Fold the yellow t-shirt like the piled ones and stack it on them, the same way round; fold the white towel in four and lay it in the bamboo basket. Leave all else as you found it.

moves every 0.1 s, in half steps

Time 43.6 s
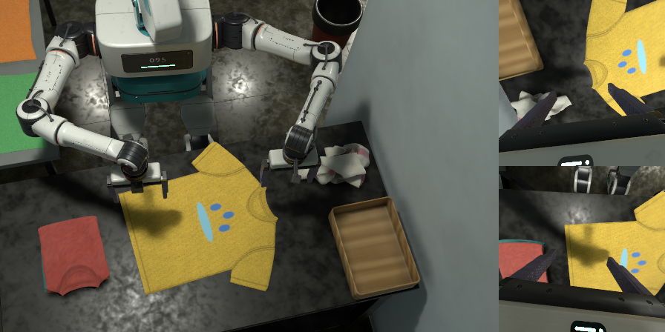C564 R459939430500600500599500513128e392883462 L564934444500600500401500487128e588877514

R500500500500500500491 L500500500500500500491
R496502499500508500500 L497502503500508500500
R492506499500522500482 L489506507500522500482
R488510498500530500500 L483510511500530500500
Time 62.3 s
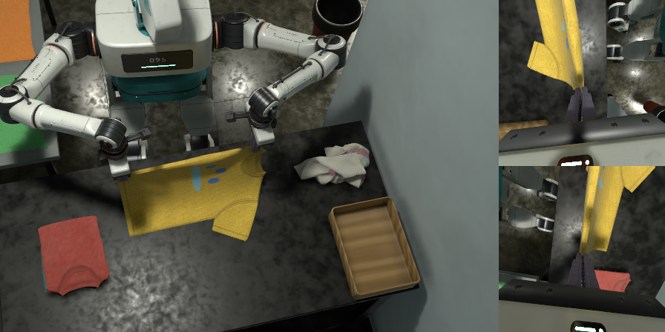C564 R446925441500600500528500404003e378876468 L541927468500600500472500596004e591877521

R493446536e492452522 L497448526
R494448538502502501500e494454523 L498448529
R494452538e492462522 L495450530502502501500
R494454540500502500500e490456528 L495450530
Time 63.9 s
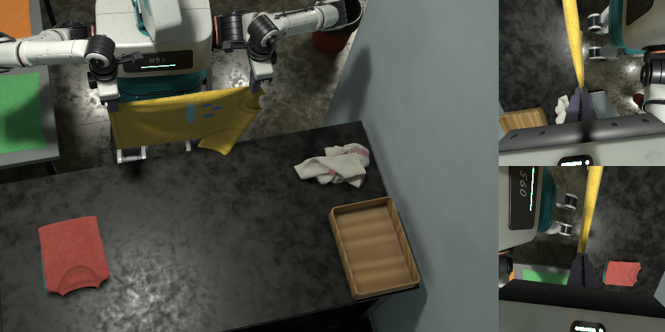C564 R440889476500600500521500402003e371849488 L537889496500600501478499598004e587857539

R496478528500502500500 L497478526500504500500e491478531
R497482525 L496482522e490482526
R498490516502502501500 L498488512e494490515
Le498496506
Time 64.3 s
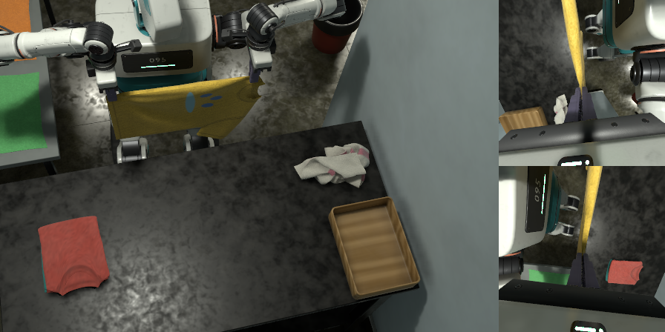C564 R440886481500600501520501402003e371847490 L536885501500600500480500598004e586853545

hold
hold
hold
R500500500498500499500
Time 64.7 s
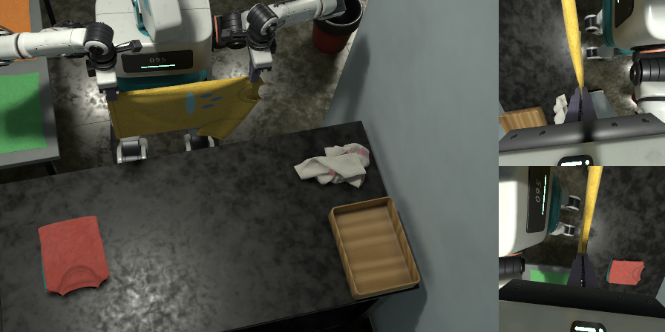C564 R440886481500600501520501402003e371847490 L536885501500600501480499598004e586853545

hold
hold
hold
hold
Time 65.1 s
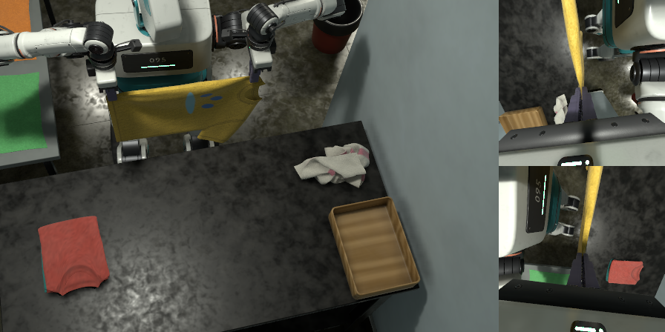C564 R440886481500600500520500402003e371847490 L536885501500600501480499598004e586853545

hold
hold
hold
hold
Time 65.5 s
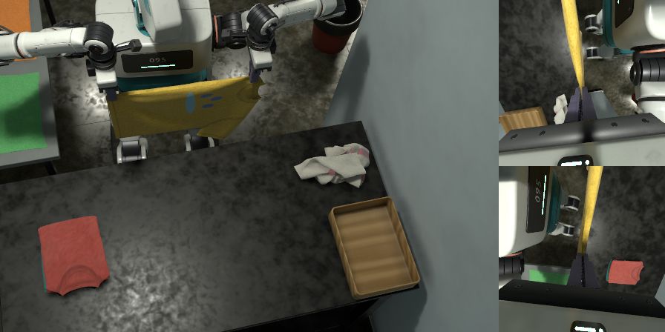C564 R440886481500600501520500402003e371847490 L536885501500600501480499598004e586853545

hold
hold
hold
hold
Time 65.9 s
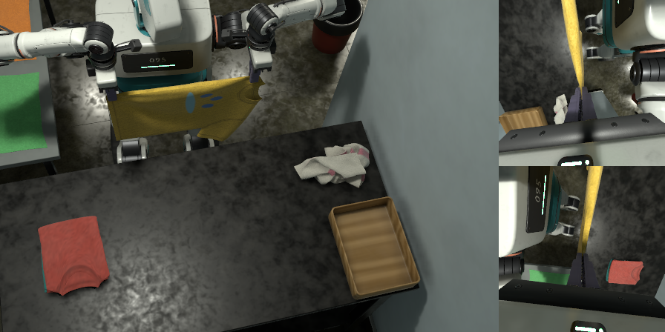C564 R440886481500600501520500402003e371847490 L536885501500600501480499598004e586853545

hold
hold
R501512496 L503512499e507512492
R504526495 L503526497e514522486
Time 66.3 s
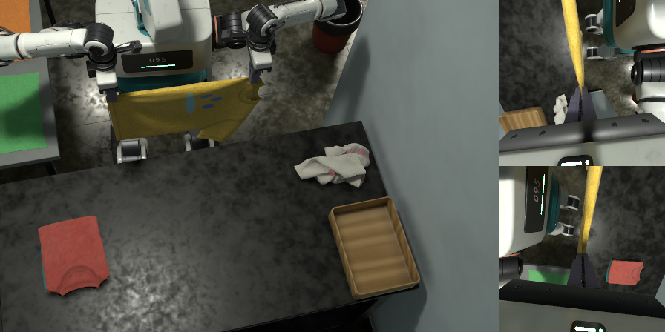C564 R440888481500600500520500402003e371848490 L536887501500600500480500598004e586854544

R507534494 L506536496500502500500
R507536494498500499500 L506538496
R504532495 L506534496
R503526497 L504528495
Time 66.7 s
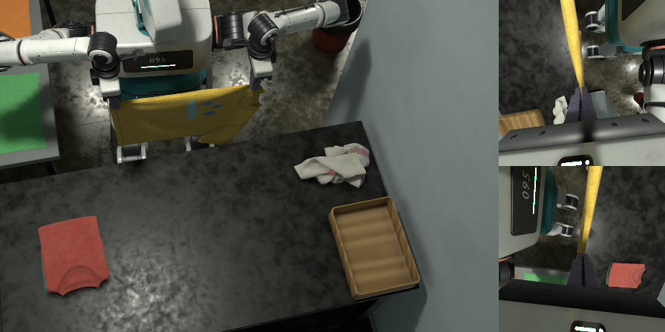C564 R441894480500600500520500402003e370850488 L538894500500600500480500598004e590859543

R503516497 L503516497
hold
hold
hold
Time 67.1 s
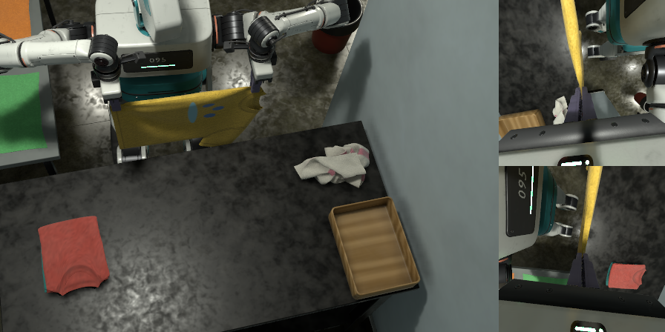C564 R442896480500600500520500402003e370851488 L538896500500600500480500598004e590860543

hold
hold
B501500500
B503500500
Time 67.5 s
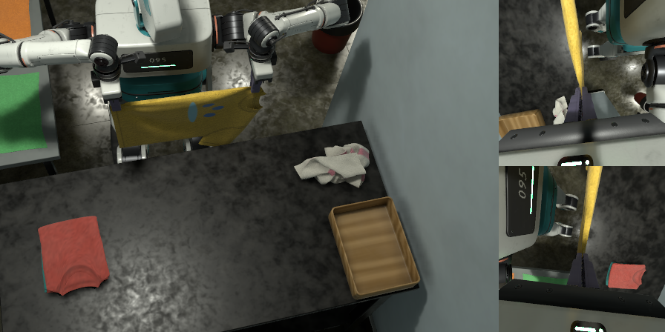C564 R442896479500600500520500402003e370851487 L538896499500600500480500598004e590860543

B505500500
B506500500
B507500500
B508500500
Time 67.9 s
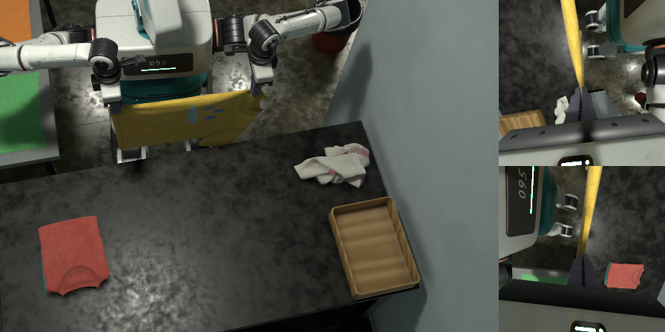C564 R442896477500600500520500402003e370851485 L538896496500600500480500598004e591860540

B509500500
B510500500
B510500500
B510500500
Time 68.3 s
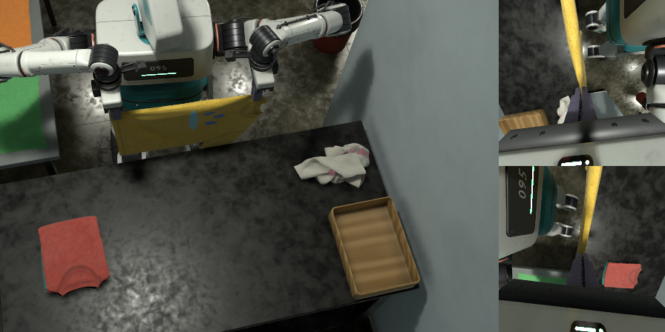C564 R443896472500600500520500402003e371851481 L539896492500600500480500598004e591860536

B510500500
B510500500
B509500500
B507500500
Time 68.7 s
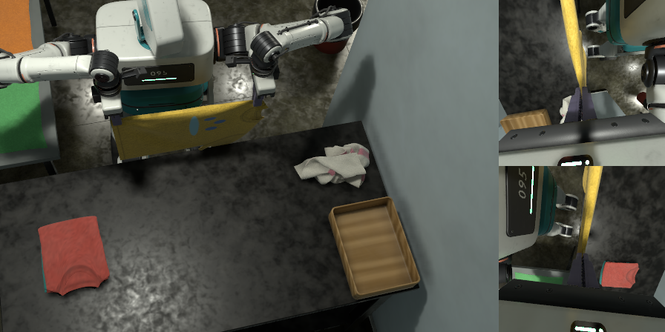C564 R443896468500600500520500402003e371851476 L539896488500600500480500598004e592860532

B506500500
B505500500
B504500500
B503500500
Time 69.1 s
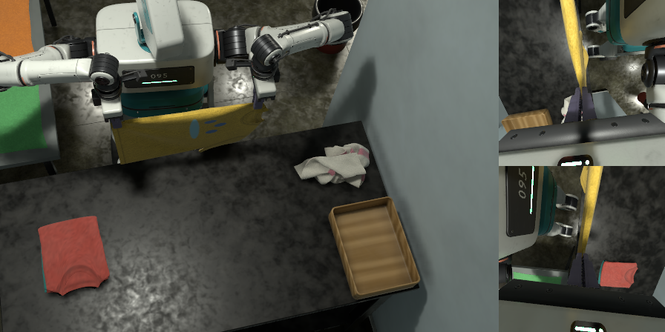C564 R443896466500600500520500402003e372851474 L540896486500600500480500598004e592860530

hold
hold
hold
hold
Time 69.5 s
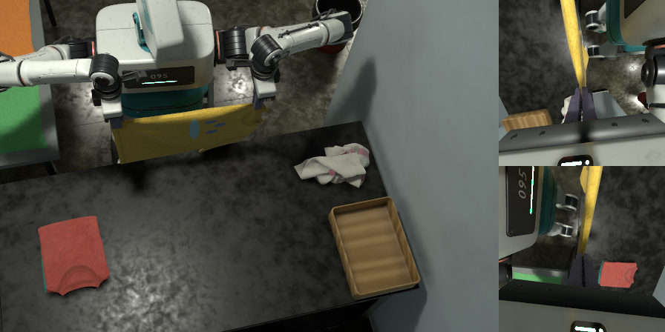C564 R443896466500600500520500402003e372851474 L540896486500600500480500598004e592860529

hold
hold
hold
hold
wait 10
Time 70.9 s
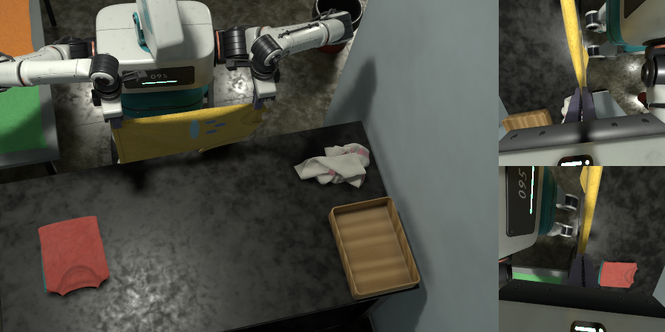C564 R443896466500600500520500402003e372851474 L540896486500600500480500598004e592860529

R503520493 L503520491
R506540483502502501500 L508540479502500501500
R510548478504502501500 L510546472
R511546476504502501500 L510544472502502501500
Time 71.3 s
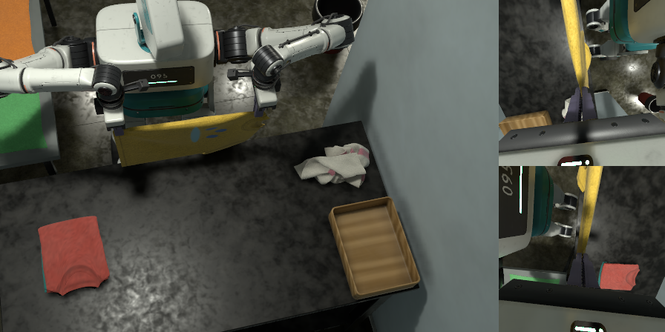C564 R444902463500600501519501402003e372853471 L541902483500600502480498598004e594863527

R510544474 L510544472
R509542471503500499500 L510542467503502499500
R511536466503500499500 L513536460e498502482
R511530459502502501500 L513530454502502501500e494498481
